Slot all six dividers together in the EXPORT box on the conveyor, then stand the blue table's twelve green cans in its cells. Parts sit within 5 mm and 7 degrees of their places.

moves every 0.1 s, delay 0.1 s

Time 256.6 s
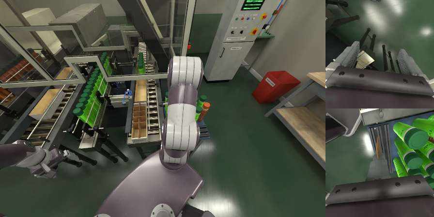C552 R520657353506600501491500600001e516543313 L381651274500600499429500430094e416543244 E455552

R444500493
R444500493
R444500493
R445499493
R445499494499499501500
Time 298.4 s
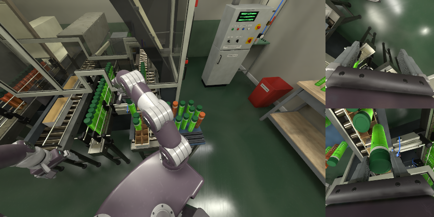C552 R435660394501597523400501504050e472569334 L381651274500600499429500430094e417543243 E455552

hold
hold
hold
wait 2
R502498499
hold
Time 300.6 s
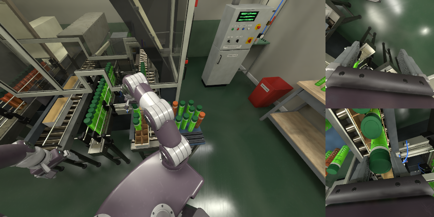C552 R444676394501598521400500503050e474574338 L381651274500600499429500430094e417543243 E455552

R501532497
R501527498
R501519499
R501512498
R501508498
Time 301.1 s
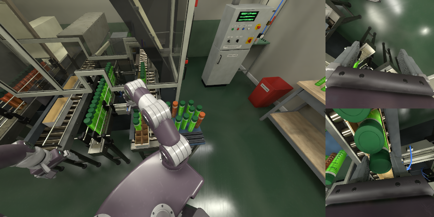C552 R443691394501598521400500503050e472584341 L381651274500600499429500430094e417543243 E455552

hold
R500500499
hold
hold
R501500499500500500510
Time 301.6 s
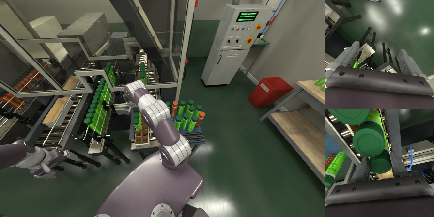C552 R443692394501598521400500503050e471586342 L381651274500600499429500430094e417543243 E455552

R501500499500500501508
R501499499
R501493499500500500500
R501485499
R501473499
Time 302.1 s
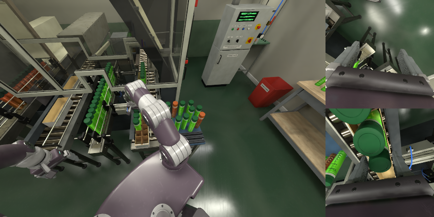C552 R443691394501598521400500503058e471586342 L381651274500600499429500430094e417543243 E455552

R503465499500500500507
R513468502
R525478506501501500500
R538490510
R548497512501502500500
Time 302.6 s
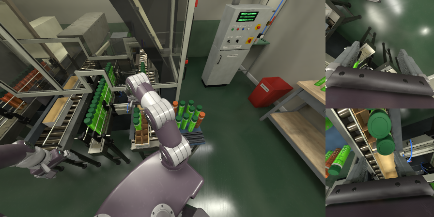C552 R450677396501598522400500504065e476575340 L381651274500600499429500430094e417543243 E455552

R553501513502502499500
R554501513503502499500
R554500513
R554500513502502499500
R554501513503502499500
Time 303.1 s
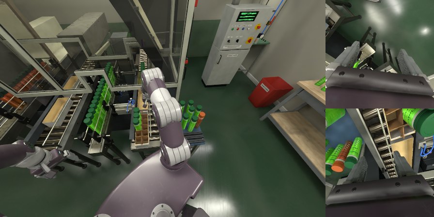C552 R478678403501597525400500507065e490571344 L381651274500600499429500430094e417543243 E455552

R554502513503502499500
R554503513
R554504514502502499500
R554505514503502500500
R554507513503502500500
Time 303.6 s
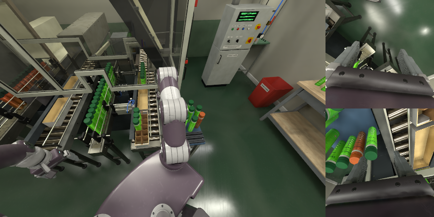C552 R506680410503596528400500510065e506572348 L381651274500600499429500430094e416543243 E455552

R554507514503502499500
R553507514503502499500
R553507513503502499500
R553507513503502499500
R554507513503502499500
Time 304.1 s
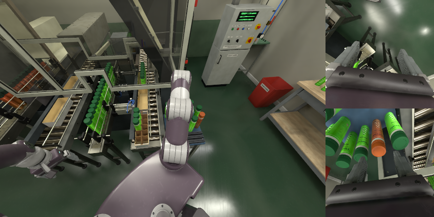C552 R533685417504595532401500513065e522578352 L381651274500600499429500430094e416543243 E455552

R554507513503501499500
R554507513503501499500
R552507513503502499500
R549507513503502499500
R544506511
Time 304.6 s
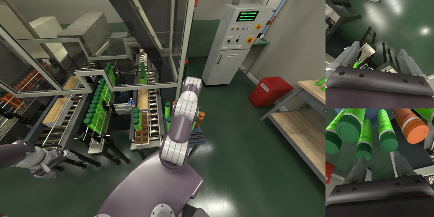C552 R561689424505593536401500515065e538589353 L380651274500600499429500430094e416543243 E455552

R532504508502501500500
R520502505
R509500502
hold
hold
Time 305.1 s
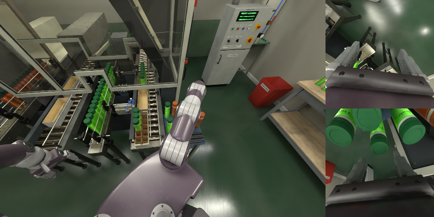C552 R573691428506593537401499516065e545599354 L380651274500600499429500430094e416543243 E455552

hold
hold
hold
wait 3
R499502498
R499507498
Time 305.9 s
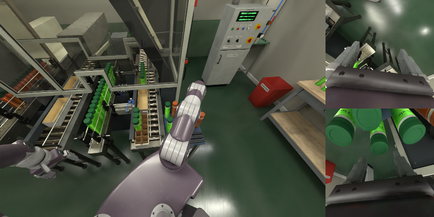C552 R573691428506593537401500517065e545599354 L380651274500600499429500430094e416543243 E455552

R499515498
R500521498
R500524498
R500523498
R499517498501500499500
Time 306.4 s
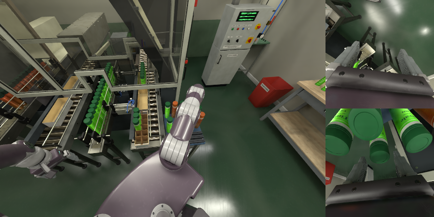C552 R573700428506593537401500516065e546606354 L380651274500600499429500430094e416543243 E455552

R499510498
R500504498
hold
hold
R500498498500501500460
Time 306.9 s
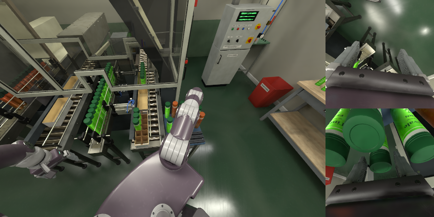C552 R573706427507592538401500516065e545611355 L380651274500600499429500430094e416543243 E455552

R499498498500501500460
R499499499500500500460
R500499499500500500490
R500499498500500500490
R500499498501500500490
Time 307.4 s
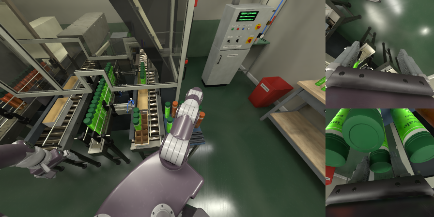C552 R573706427507592538401501517051e545611355 L380651274500600499429500430094e416543243 E455552

hold
hold
hold
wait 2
R500492499
R500484499
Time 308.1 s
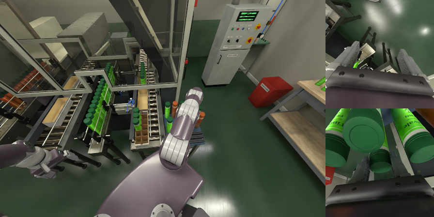C552 R573706427507592538401500517051e545611355 L380651274500600499429500430094e416543243 E455552

R501469499500500500500
R500456498
R500446499
R499443499
R500442499
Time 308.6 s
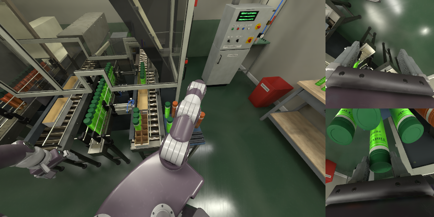C552 R573687427507592538401501517051e545596353 L380651274500600499429500430094e416543243 E455552

R500442499
R500442499501499501500
R499442499501498500500
R497443498500498500500
R490447495500498500500
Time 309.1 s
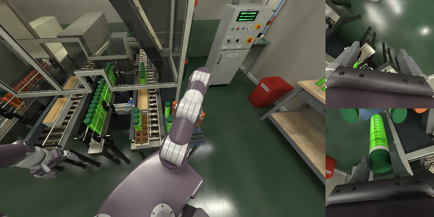C552 R572658427506592538401500516051e542577348 L380651274500600499429500430094e416543243 E455552

R478457491
R465471486501498500500
R455484482
R449493479
R447497478499498500500
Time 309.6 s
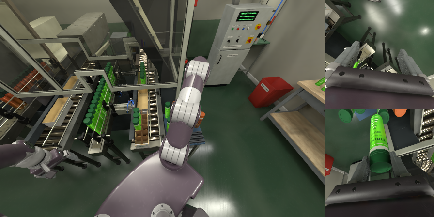C552 R557643421505592539401500513051e534561340 L380651274500600499429500430094e416543243 E455552

R447498478
R448498478
R448498478500498501500
R447498478
R447498478
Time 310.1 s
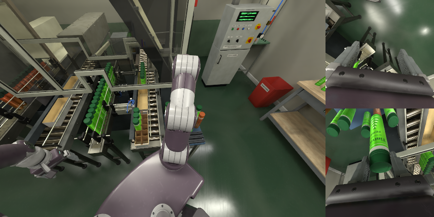C552 R530643411504592539401500510051e521551332 L380651274500600499429500430094e416543243 E455552

R447499479499498500500
R447501479
R448507479500498501500
R450513479500498501500
R451517479
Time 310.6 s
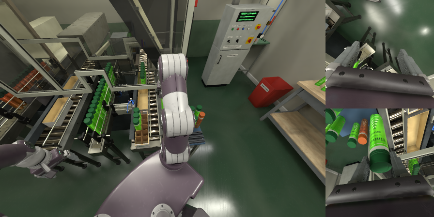C552 R503645402503592539400500508051e509548326 L381651274500600499429500430094e416543243 E455552

R451518480500498500500
R451519480
R452519480500498501500
R455518481e475511501
R459515483500498500500e476510502
